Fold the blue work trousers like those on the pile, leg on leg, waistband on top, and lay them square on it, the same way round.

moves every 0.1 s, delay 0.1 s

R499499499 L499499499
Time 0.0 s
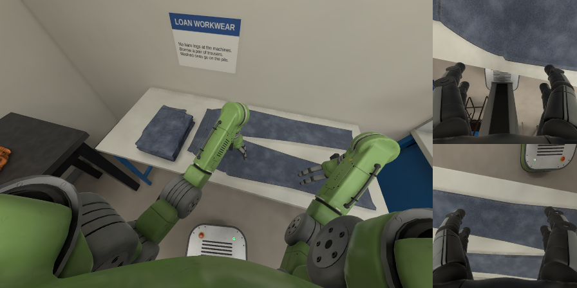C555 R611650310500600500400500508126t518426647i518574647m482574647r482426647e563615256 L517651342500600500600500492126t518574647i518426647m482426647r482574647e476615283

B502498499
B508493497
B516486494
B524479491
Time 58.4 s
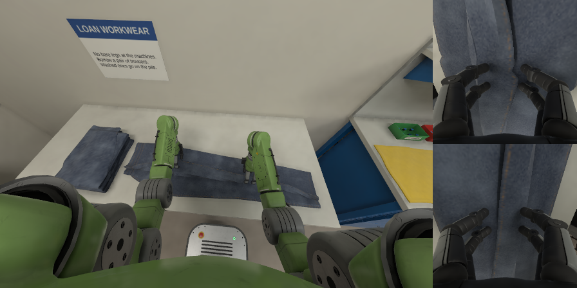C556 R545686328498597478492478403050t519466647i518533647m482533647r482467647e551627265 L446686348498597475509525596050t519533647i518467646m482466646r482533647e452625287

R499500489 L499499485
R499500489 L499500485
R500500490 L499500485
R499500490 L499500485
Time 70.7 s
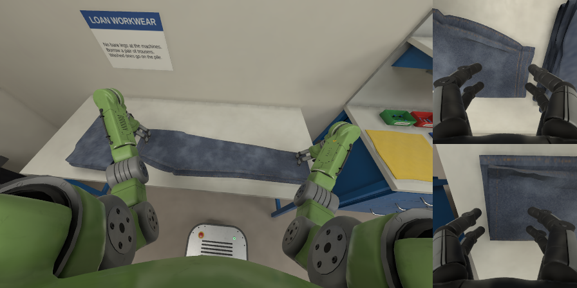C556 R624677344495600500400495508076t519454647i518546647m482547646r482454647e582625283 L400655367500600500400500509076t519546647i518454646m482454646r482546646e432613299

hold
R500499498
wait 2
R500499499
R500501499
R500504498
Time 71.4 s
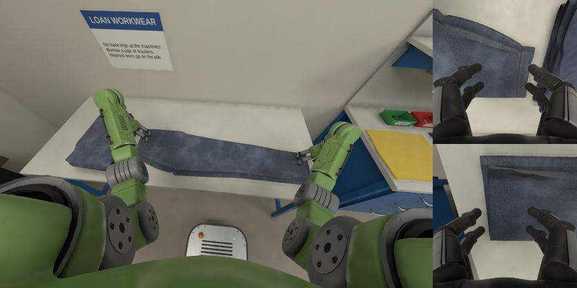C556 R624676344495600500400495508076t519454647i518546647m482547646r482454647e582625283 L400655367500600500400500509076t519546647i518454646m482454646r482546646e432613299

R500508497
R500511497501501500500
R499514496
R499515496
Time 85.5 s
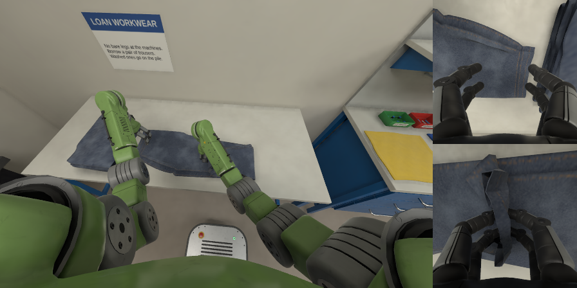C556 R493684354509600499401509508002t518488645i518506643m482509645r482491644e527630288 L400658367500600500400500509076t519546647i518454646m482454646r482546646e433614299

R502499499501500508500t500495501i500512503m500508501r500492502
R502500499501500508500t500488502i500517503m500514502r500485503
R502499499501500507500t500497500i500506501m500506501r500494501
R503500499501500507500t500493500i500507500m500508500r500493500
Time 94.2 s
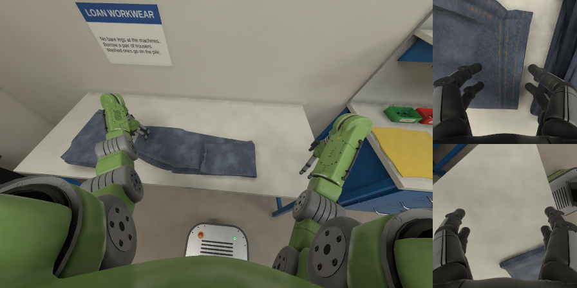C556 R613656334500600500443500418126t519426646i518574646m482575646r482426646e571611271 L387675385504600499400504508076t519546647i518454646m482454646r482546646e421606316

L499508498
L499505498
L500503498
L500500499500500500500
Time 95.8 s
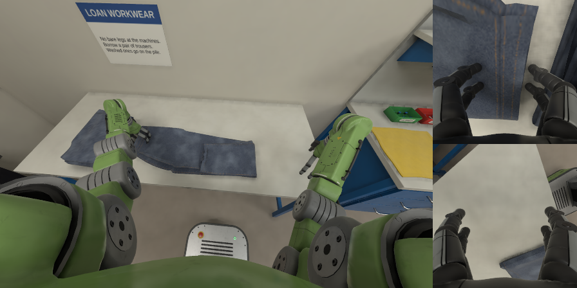C556 R613656334500600500443500418126t519426646i518574646m482575646r482426646e571611271 L387682385505600500400505509076t519546647i518454646m482454646r482546646e419605317

hold
Li500500501
hold
Lr500500501
L501503498
hold
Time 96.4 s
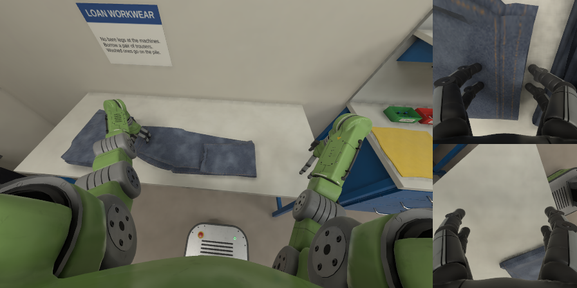C555 R613656334500600500443500418126t519426646i518574646m482575646r482426646e571611272 L387682385505600500401505509076t519546647i518454647m482454647r482546647e419605318

Lm500499500
hold
Li500499500r500501500
Lt500497500i500502500m500502500r500498500
L503503498t500496500i500506500m500506500r500494500
L504503498t500488500i500517499m500517499r500483499
L504503498t500480497i500529495m500529495r500470495
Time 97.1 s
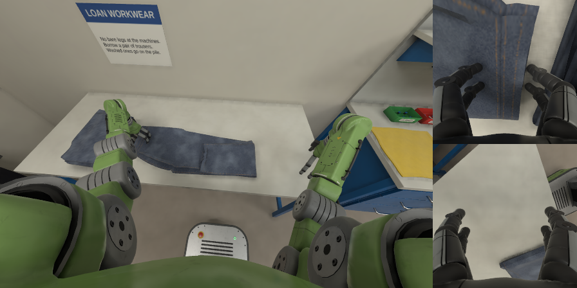C555 R613656334500600500443500418126t519426646i518574646m482575646r482426646e571611272 L387682385505600500401505509071t519543647i518456647m482456646r482544647e419605318

L504503498t500470493i500542488m500542488r500459488
L503503497t500474493i500536489m500536489r500467489
L503502498t500485496i500521493m500521493r500481494
L502500498t500499500i500503500m500505499r500499501
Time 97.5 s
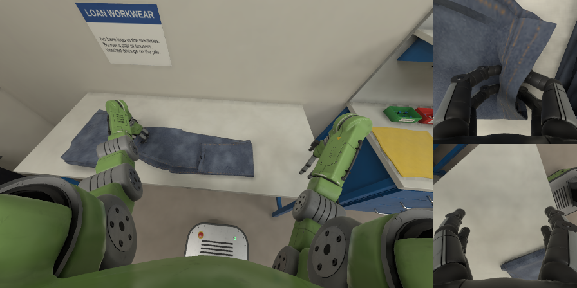C556 R613656334500600500443500418126t519426646i518574646m482575646r482426646e571611271 L389682384505600500400505508009t519515641i518490640m482487641r482510639e420607317

L503500498t500507503i500492504m500495503r500508505
L504501498t500515504i500481506m500484505r500519506
L504501498t500510504i500484506m500486505r500515506
L504502497t500508504i500485505m500486505r500513504
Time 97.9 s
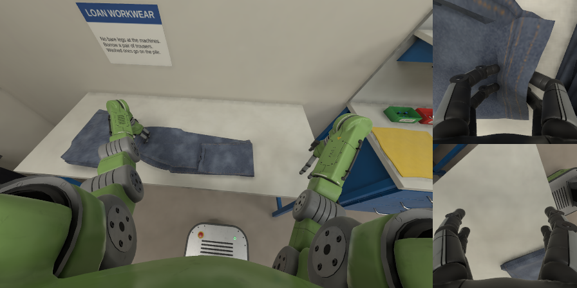C556 R613656334500600500443500418126t519426646i518574646m482575646r482426646e571611271 L390682385505600500400505508028t519525645i518481644m482480644r482522645e422608316

L505504497t500501502i500495503m500496503r500502502
L506505497t500496499i500504500m500505500r500493499
L506505497t500484495i500520494m500521493r500475492
L505505497t500474490i500532486m500533485r500463484
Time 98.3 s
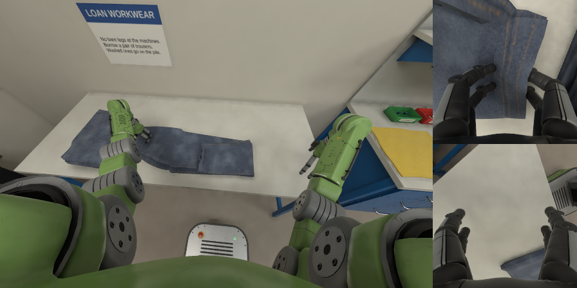C555 R613656334500600500443500418126t519426646i518574646m482575646r482426646e571611272 L391682385505600501400505509031t519526647i518480645m482479646r482525647e422609316

L503504497t500475489i500532484m500533483r500465482
L503502498t500481492i500525488m500527487r500474487
L504503497i500524488
L505503497
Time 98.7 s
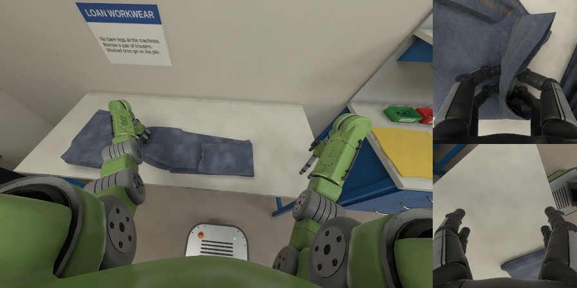C556 R613656334500600500443500418126t519426646i518574646m482575646r482426646e571611271 L392682384505600500400505508006t519514643i518492642m482489642r482511642e423610315

L505504497t500481492i500525487m500527486r500473487
L505504498t500481491i500525486m500527485r500472486
L506504497
L506505497t500480491i500526486m500528485r500471485
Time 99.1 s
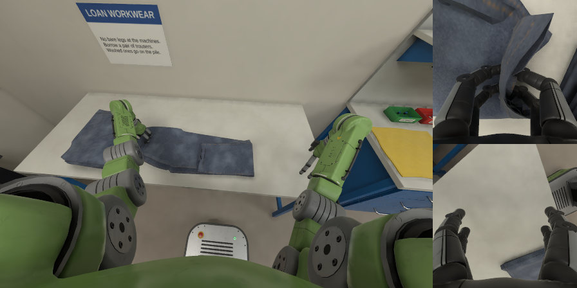C555 R613656334500600500443500418126t519426646i518574646m482575646r482426646e571611272 L393682385505600501400504508006t519514644i518492642m482490643r482512643e424611315

L505504497
L504504497
Lt500480490i500526485m500528484
Li500527485
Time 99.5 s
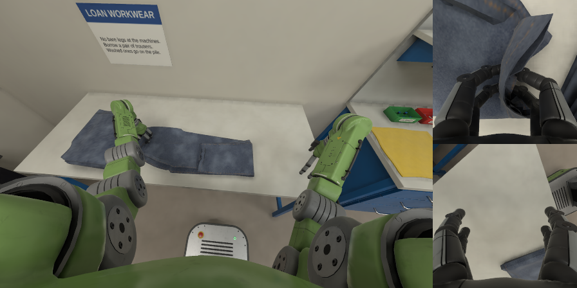C555 R613656334500600500443500418126t519426646i518574646m482575646r482426646e571611272 L395682384505600501400504508006t519514644i518492643m482490643r482512643e425612315

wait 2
L504500497t500479490
L505494497499500500500
L506487497499500501500
L507480497500500502500i500527484m500529483r500470484
L508477497500500502500i500528484
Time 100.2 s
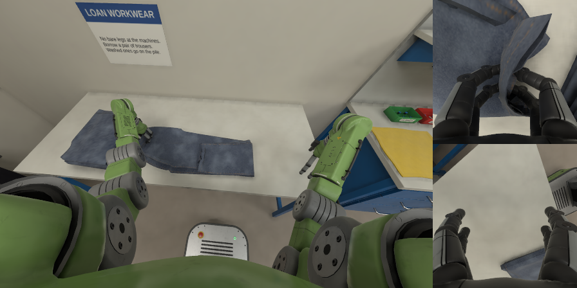C556 R614656334500600500443500418126t519426646i518574646m482575646r482426646e572611271 L396680384504600500400504508006t519514645i518492643m482490644r482512643e426613313

L509477497500501502500m500530483
L509477498499500502500
L510479498t500479489r500470483
L510480499m500530482
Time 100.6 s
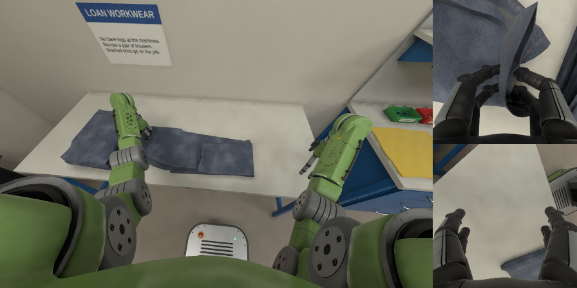C556 R613656334500600500443500418126t519426646i518574646m482575646r482426646e571611271 L399670383501600500400501508006t519514645i518492643m482490644r482511644e429614312

L511480498
L512480498
L512480498
L513480498
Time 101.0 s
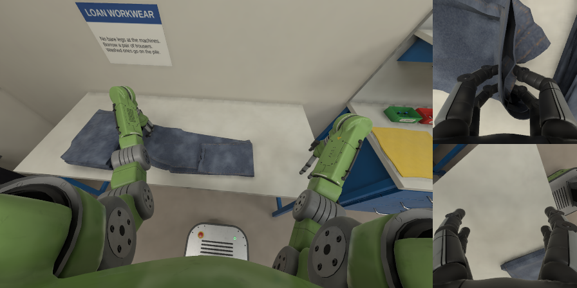C556 R613656334500600500443500418126t519426646i518574646m482575646r482426646e571611271 L404663383501600500400501508006t519514645i518492643m482490644r482511644e431612312

L514481497
L515482497
L515482497
L516481498
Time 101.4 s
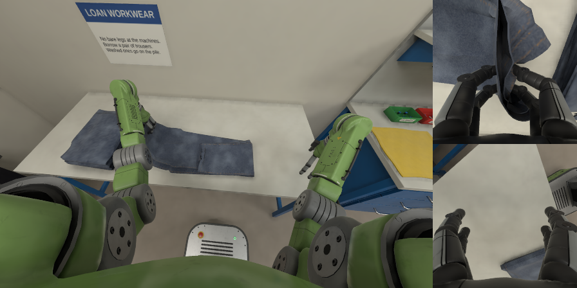C556 R613656334500600500443500418126t519426646i518574646m482575646r482426646e571611271 L409655382501600500400501508006t519514645i518492643m482490644r482511644e434610311

L517482498
L518483498
L518484497
L515487497
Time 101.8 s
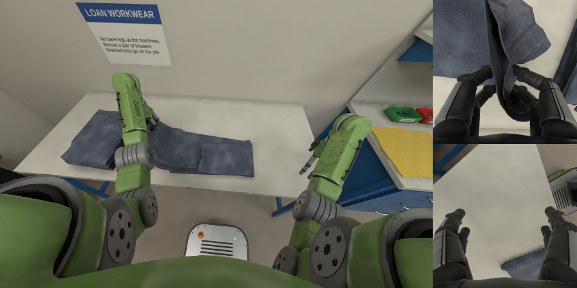C556 R613656334500600500443500418126t519426646i518574646m482575646r482426646e571611271 L416648382501600500400501508006t519514645i518492643m482490644r482511644e437608311

L511490498
L506495498
hold
L500499499500501500500
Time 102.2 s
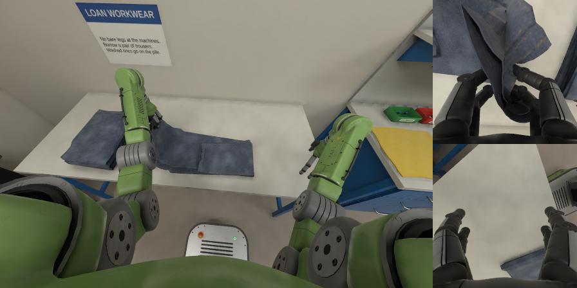C556 R613656334500600500443500418126t519426646i518574646m482575646r482426646e571611271 L421644381501600499400501508006t519514645i518492643m482490644r482511644e439606311

hold
hold
hold
hold
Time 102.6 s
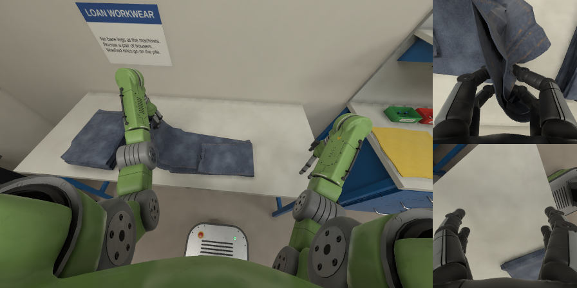C556 R613656334500600500443500418126t519426646i518574646m482575646r482426646e571611271 L421644381501600499400501509006t519514645i518492643m482490644r482511644e439606311

hold
hold
hold
hold
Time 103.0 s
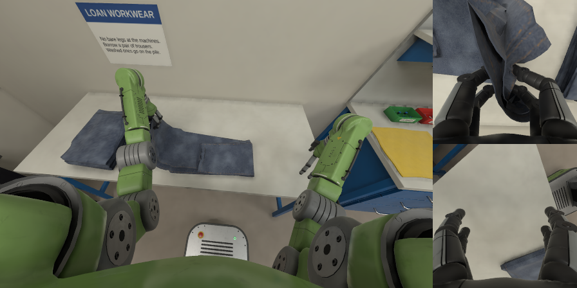C556 R613656334500600500443500418126t519426646i518574646m482575646r482426646e571611271 L421644381501600499400501509006t519514645i518492643m482490644r482511644e439606311

hold
L505495498500500501500
L510492498
L517488497500500501500
L523486496500500502500
L525485496
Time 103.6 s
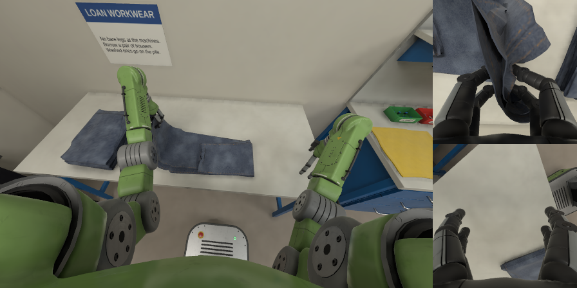C556 R613656334500600500443500418126t519426646i518574646m482575646r482426646e571611271 L425642381500600499400500509006t519514645i518492643m482490644r482511644e441604310

L525485497500500502500
L525487497
L526488497500500501500
L525490497500501502500
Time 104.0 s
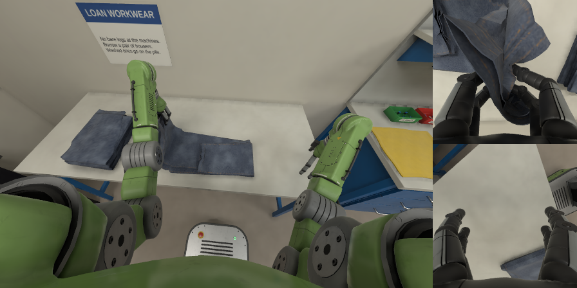C556 R613656334500600500443500418126t519426646i518574646m482575646r482426646e571611271 L435636380497600500400497508006t519514645i518492643m482490644r482511644e446601309

L525491497
L526493496501500502500
L526493496501500502500
L527494496500500502500
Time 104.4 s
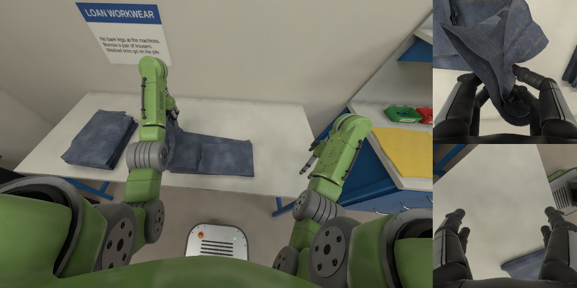C556 R613656334500600500443500418126t519426646i518574646m482575646r482426646e571611271 L445633379494600501401494509006t519514645i518492643m482490644r482511644e452599307

L527495497500500502500
L527496497500500502500
L527496496500500503500
L527496496500500503500
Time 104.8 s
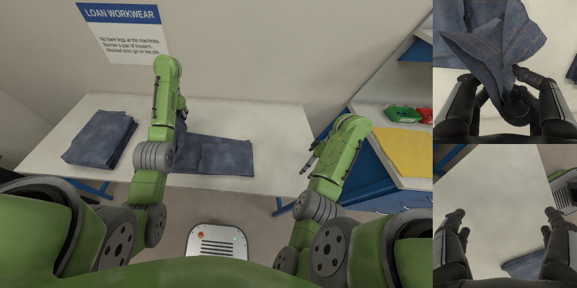C556 R613656334500600500443500418126t519426646i518574646m482575646r482426646e571611271 L457631378491600501401491509006t519514645i518492643m482490644r482511644e458597306

L527496496500500503500r500469483
L527497496500501502500
L527498496501501502500
L527500497501500502500t500478489r500469482
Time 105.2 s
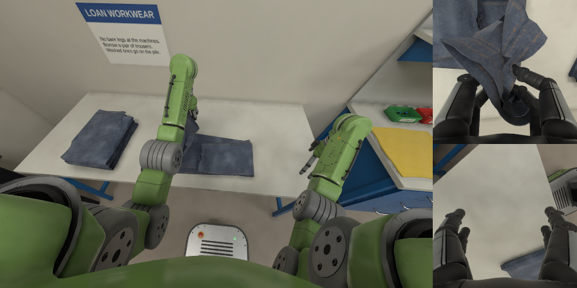C556 R613656334500600500443500418126t519426646i518574646m482575646r482426646e571611271 L468630377487599501401487509006t519514645i518492643m482490644r482511644e463595305

L526501497500500502500
L526503497
L526505496500500501500
L526507496501500502500
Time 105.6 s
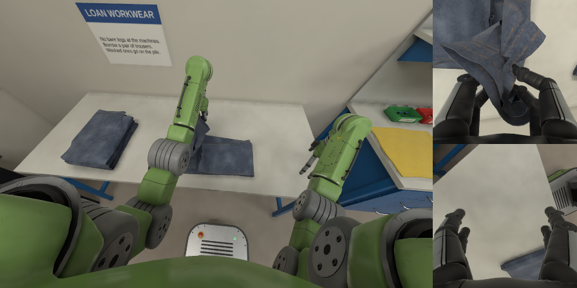C556 R613656334500600500443500418126t519426646i518574646m482575646r482426646e571611271 L479631376484599501402484509006t519514645i518492643m482490644r482511644e469595306

L526508496
L525509496501500502500
L524509497
L524510497500501501500
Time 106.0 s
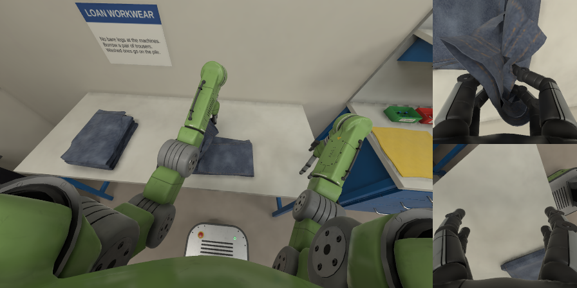C556 R613656334500600500443500418126t519426646i518574646m482575646r482426646e571611271 L491636375480598502402480509006t519514645i518492643m482490644r482511644e476599306

L524510497500501501500
L524510496
L523511496
L522512496
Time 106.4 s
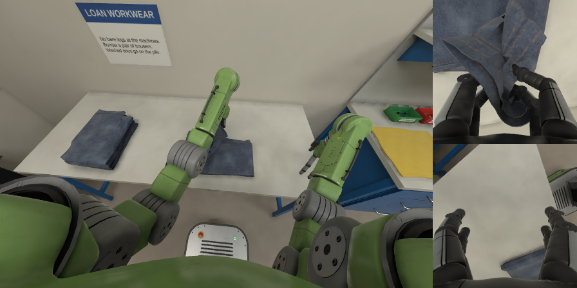C556 R613656334500600500443500418126t519426646i518574646m482575646r482426646e571611271 L500640375479598502403479509006t519514645i518492643m482490644r482511644e481601307

L521513497
L522514497
L521514497
L521515496
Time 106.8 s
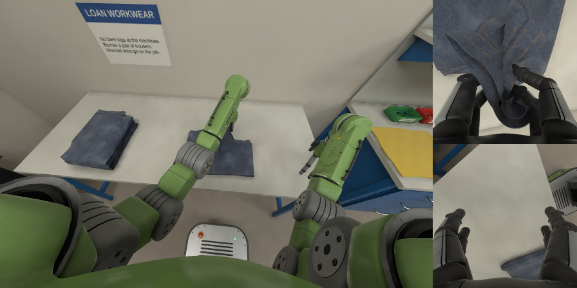C556 R613656334500600500443500418126t519426646i518574646m482575646r482426646e571611271 L510646374479598502403479509006t519514645i518492643m482490644r482511644e486605308

L521515497
L521515497
L520515497
L520516496501500499500
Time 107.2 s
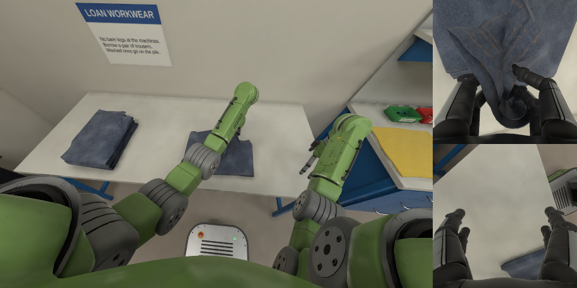C556 R613656334500600500443500418126t519426646i518574646m482575646r482426646e571611271 L519653373479598501403479509006t519514645i518492643m482490644r482511644e491608309

L520516497500500498500
L520515497500500497500
L519515497500500496500
L519516497501500496500
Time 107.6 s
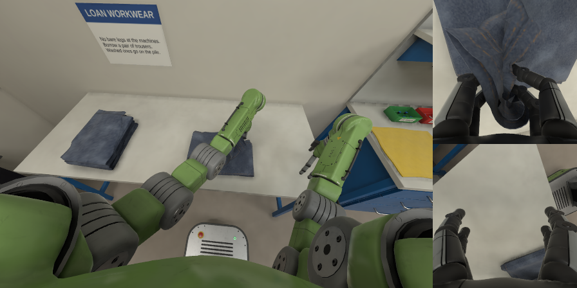C556 R613656334500600500443500418126t519426646i518574646m482575646r482426646e571611271 L528660372481598501402481509006t519514645i518492643m482490644r482511644e495609309

L518516497501500496500
L515513497
L510509498500500498500
L505504498
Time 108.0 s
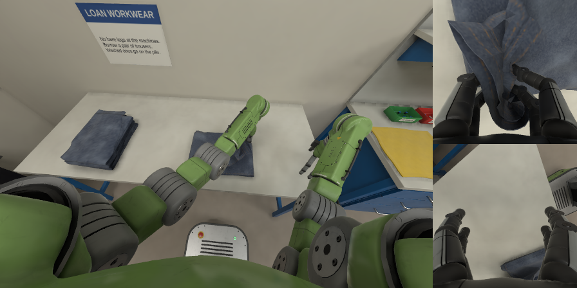C556 R613656334500600500443500418126t519426646i518574646m482575646r482426646e571611271 L535667371485599501402484509006t519514645i518492643m482490644r482511644e498608309

hold
hold
hold
hold
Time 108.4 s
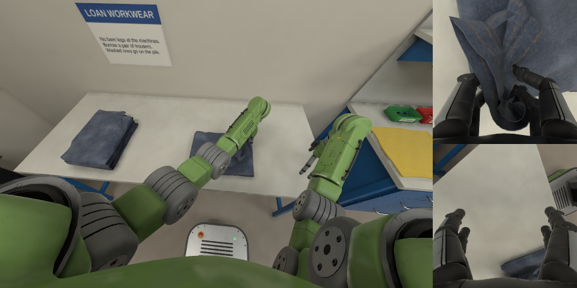C556 R613656334500600500443500418126t519426646i518574646m482575646r482426646e571611271 L537668371486599501401486508006t519514645i518492643m482490644r482511644e498608309

hold
L498499499
L497499500
hold
hold
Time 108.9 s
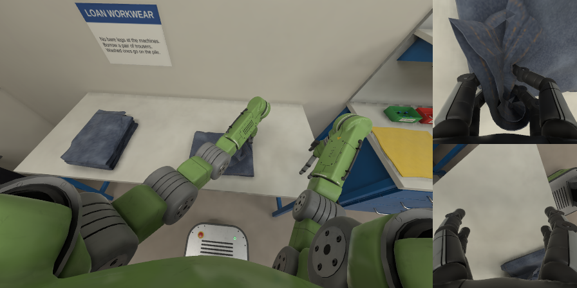C556 R613656334500600500443500418126t519426646i518574646m482575646r482426646e571611271 L537669371486599501401486509006t519514645i518492643m482490644r482511644e498608309

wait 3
L500499498
L503503498500500496500
L505507497500500491500
L503506497499500490500
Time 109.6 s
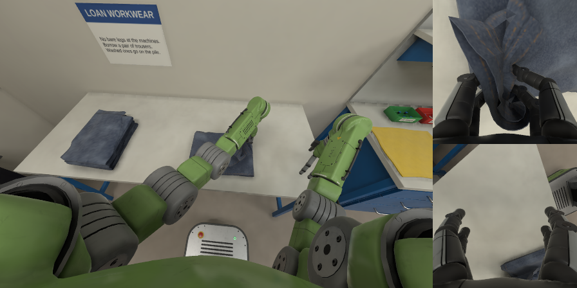C556 R613656334500600500443500418126t519426646i518574646m482575646r482426646e570611271 L537669372487599501401487508006t519514645i518492643m482490644r482511644e498608309

L501503498499500491500m500530482
L500500499500500493500t500484493i500520490m500522489r500478489
L499499499500500494500t500496499i500504499m500506498r500494498
L499498499500501494500t500510502i500486503m500488502r500512502
